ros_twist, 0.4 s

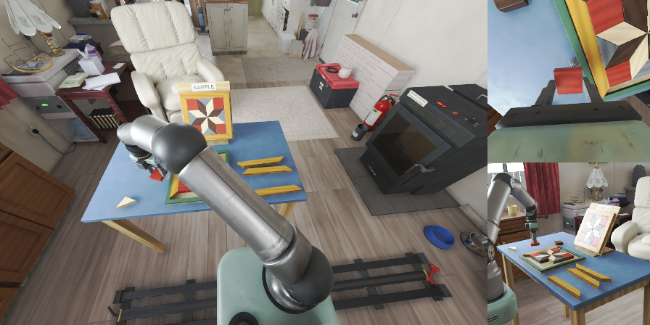R 478 479 79, 1 1 -100, -34 -94 -1, 54. Base. Camera 8 142 690, 62 -6 -78, -10 -99 0

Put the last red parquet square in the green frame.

twist: {linear: {x: -0.054, y: -0.256, z: 0.003}, angular: {x: 0.01, y: 0.00, z: -1.26}}
gripper: {position: 0.050}
cmd_vel: {linear: {x: 0.000, y: 0.000}, angular: {z: 0.000}}
